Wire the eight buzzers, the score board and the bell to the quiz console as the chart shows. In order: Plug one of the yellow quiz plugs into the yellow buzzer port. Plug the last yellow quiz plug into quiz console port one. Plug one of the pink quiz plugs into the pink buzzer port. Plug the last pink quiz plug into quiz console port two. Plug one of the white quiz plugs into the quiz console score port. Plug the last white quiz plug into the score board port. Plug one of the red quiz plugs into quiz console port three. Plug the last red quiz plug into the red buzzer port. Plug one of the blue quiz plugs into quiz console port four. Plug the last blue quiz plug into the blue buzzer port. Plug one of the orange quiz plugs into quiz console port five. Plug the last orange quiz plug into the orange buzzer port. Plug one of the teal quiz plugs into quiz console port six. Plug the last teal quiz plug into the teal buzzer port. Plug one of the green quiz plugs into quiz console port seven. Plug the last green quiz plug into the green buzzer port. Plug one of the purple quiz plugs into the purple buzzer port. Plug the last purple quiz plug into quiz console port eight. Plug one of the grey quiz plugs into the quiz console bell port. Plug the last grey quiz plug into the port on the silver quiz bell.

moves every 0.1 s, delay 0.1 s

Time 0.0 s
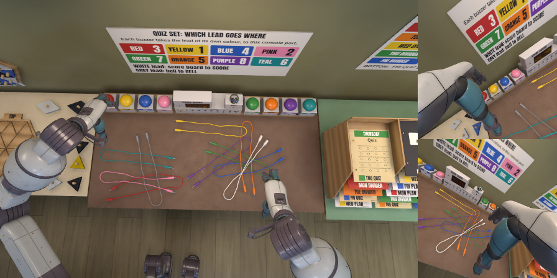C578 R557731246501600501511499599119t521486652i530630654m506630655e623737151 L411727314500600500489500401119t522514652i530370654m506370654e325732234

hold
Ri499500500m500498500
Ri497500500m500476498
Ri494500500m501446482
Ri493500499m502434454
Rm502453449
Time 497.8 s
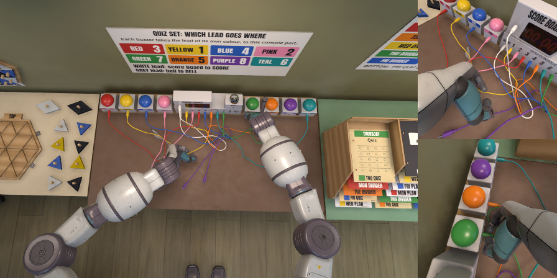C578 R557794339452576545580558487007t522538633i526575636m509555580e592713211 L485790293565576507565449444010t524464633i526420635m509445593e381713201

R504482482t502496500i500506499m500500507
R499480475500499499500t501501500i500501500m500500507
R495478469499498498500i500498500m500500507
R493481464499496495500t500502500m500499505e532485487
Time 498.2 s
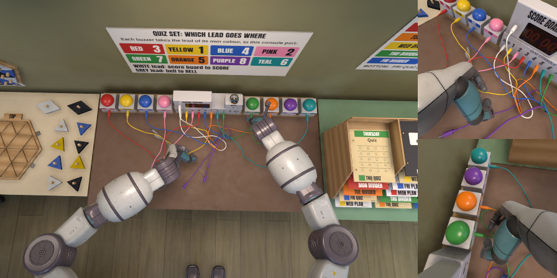C578 R557787329453576545581557488012t524535633i526581635m509555590e605710206 L485790292565576507565449444010t524464633i526420635m509445593e381713201

R494484460498494492500
R496489462498493491500
R498493471498494492500
R499496483498495494500m500500501
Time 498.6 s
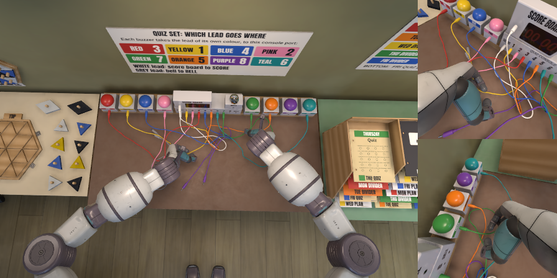C578 R556782315459582541588547494011t524536633i526580635m509554592e615705201 L485790292565576507565449444010t524464633i526420635m509445593e381713201

R499499493
hold
hold
hold
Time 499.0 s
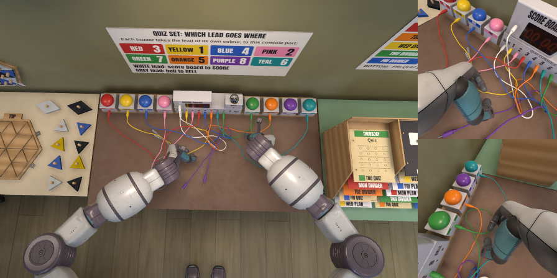C578 R556781313460583539589545496010t524536633i526580635m509554593e616704201 L485790293565576507565449444010t524464633i526420635m509445593e381713201

R498499498500496500500 L497495493501502502500
R495499496500492499500 L493489486501505504500
R493498494501487498500e507494497 L488481477502508506500
R491497493501483497500 L485476470502510508500
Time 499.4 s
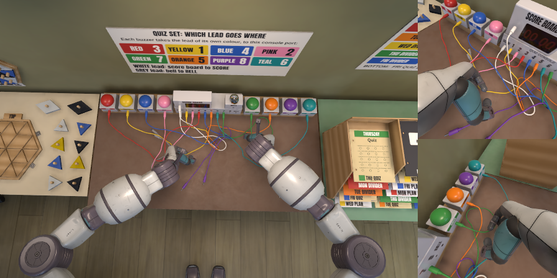C578 R554781311457584534590543508010t524536633i526580635m509554593e617704200 L482785286560580504564455438010t524464633i526420635m509445593e376710199

R490496492501481497500 L482474464503511510500e475477487
R489496492501481498500 L482473463503512510500e475475486
R490496493501481498500 L482474462503512511500
R490498492501480498500 L482476461503513511500
